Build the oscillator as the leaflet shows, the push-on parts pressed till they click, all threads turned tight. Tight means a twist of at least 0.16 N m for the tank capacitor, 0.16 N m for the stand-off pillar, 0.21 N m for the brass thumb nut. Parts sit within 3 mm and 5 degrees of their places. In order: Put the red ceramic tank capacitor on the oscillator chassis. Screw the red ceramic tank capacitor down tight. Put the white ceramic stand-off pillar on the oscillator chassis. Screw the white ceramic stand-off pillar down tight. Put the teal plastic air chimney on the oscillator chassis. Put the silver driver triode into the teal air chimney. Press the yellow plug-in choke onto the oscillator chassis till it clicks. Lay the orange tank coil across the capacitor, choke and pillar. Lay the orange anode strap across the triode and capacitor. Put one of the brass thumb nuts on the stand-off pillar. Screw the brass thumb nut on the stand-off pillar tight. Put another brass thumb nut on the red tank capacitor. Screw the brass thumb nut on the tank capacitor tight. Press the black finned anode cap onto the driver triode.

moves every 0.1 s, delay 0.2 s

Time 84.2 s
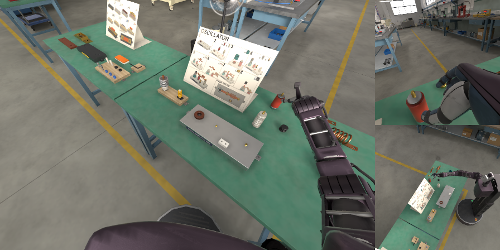C553 R624614370488567573599500516028t513511605i513567605m505537562r491534555l482533550e601592266 E511554

hold
R499501503
R500506509501501500500
R500511515
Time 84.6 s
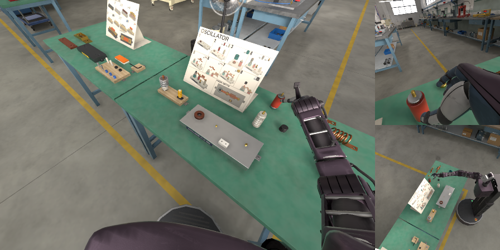C553 R624614370488567573599500516035t513506605i513572605m505537562r492534556l482533550e601592266 E511554

R499515518
R497515519
R496514517
R497511513
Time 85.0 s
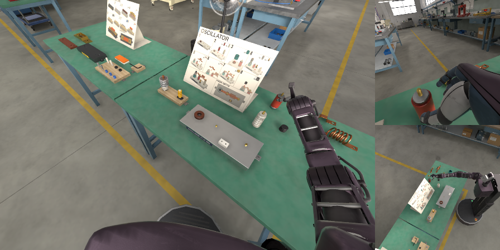C553 R624619377488567574599500516036t513506605i513572605m505537562r492534556l482533550e597592272 E511554

R498508510
R498505506
R498502502
hold
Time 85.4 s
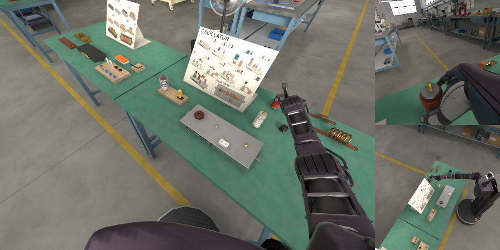C553 R623624382488566574599500516036t513506605i513572605m505537562r492534556l482533550e591591279 E511554

hold
R499500500499500500500t500505500i500495500
hold
Rt500505500i500495500
Rt500504500i500495500
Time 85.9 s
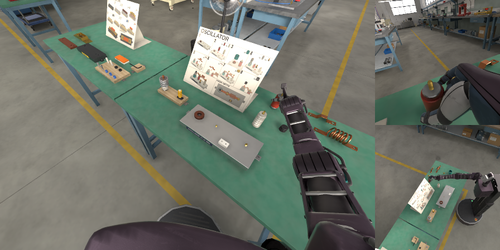C553 R623624383488567574599500516034t513507605i513571605m505537562r492534556l482533550e590590281 E511554

Rt500504500i500495500
Ri500495500
Rt500504500i500495500
Rt499500500i500499500
Rt500507499i500493499m500500499r500500499l500500499
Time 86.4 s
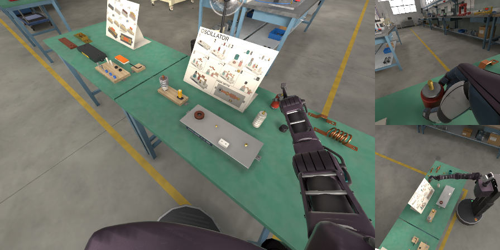C553 R623624383488567573599500516023t513514605i513563606m505537562r492534556l482533550e590590281 E511554

Rt501514497i502486497m500500497r500500497l501500498
Rt501518496i502482495
Rt501511498i501488497m500500497l501500498
Rt500506499i500493499m500500497r500500498l501500498
R498498500r500500498
R498491500t501507499m500500497r500500498l500500498
R498481499500499500500r500500498l500500498
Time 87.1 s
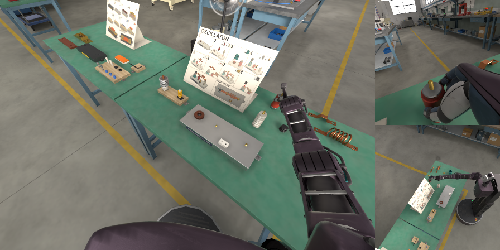C553 R623625383488567573599500516022t513515604i513562605m505537558r492534552l483533547e589590281 E511554

R495470497500494500500t502508499i502491499m500500498r500500498e517494490
R489462493500489500500t502510499i502490498m500501498r500500498l500501498e523493484
R480458490500484500500t502512498i502488497r500501498e525492480
R473458487500481500500t502514498i501486497e524491480
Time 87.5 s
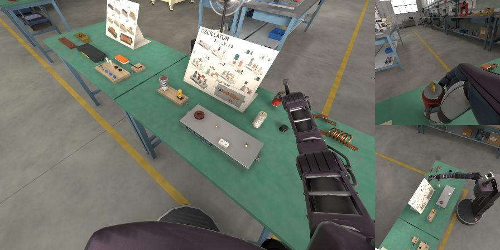C553 R622618382486567573598500519022t512515604i512562605m505537555r492533550l483533545e592589279 E511554

R466462485500480500500t502516497i501485497m500500499l500501499e522492480
R462466483501480500500t502517496i501484496r499501499e519493481
R459472482500480500500i502483496e516493483
R457476481500480500500l500501499e513493486
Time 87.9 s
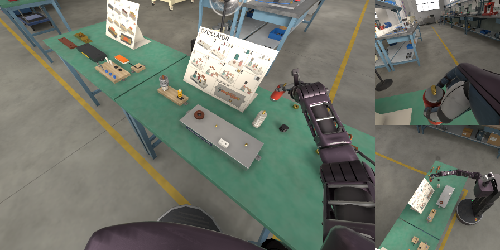C553 R612602378469567567591500541022t512515604i513562605m505538553r492534548l482534544e602586271 E511554

R455481481500480501500r500501499e511494487
R453485480500480501500
R453490480500480500500
R452493479500479500500
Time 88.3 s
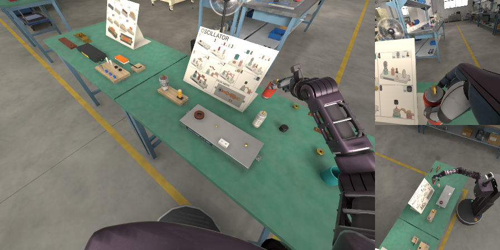C553 R594593370452567557576500565021t512515604i512562605m505538553r491535547l482535543e607583266 E511554

R452497479500480501500
R452501479500480501500
R452505480500480500500
R452509481500480500500
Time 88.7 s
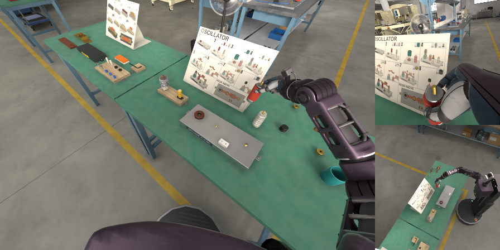C553 R575590362439567541556500583021t512515604i512562605m505538553r491536547l482535542e609583263 E511554

R453515482500480501500
R455520482500480501500
R461524484500481500500
R467527486500483500500
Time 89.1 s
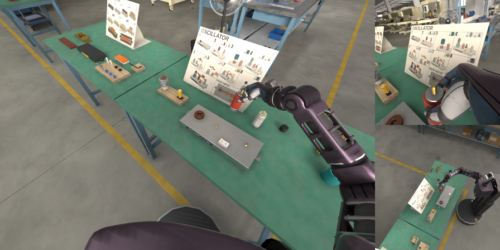C553 R556595353430567522531500595021t512515604i512562605m505538553r491536547l482535542e608586263 E511554

R476526490500486500500
R484522493500489501500
R491512496
R496504498500498500500
